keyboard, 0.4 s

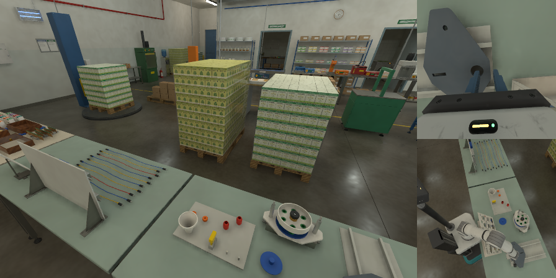R 606 783 215, 0 100 0, -44 0 -90, 30. Base. Camera 838, 0 48 88, 100 0 0

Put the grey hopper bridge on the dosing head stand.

> d1 f5
